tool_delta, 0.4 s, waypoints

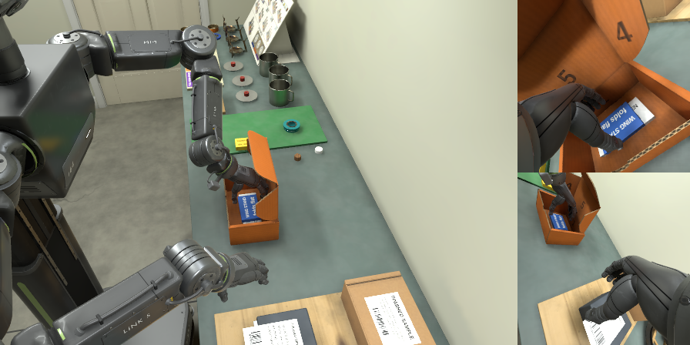R -50 708 422, 0 100 0, 73 0 68, 62, tips 12 2 105, 18 76 105, 3 76 105, -11 77 102, -23 78 91. L -40 824 758, 0 100 0, -99 0 -13, 64, tips 12 -1 105, 18 -78 106, 3 -77 105, -11 -78 102, -23 -79 90. Base. Camera 889, -1 69 72, 100 2 0

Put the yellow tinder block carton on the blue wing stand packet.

R500500500500500500501t500500500i500500500m500500500r500500500l500500500 L440541440499500516501t500500500i500500500m500500500r500500500l500500500 B500500500
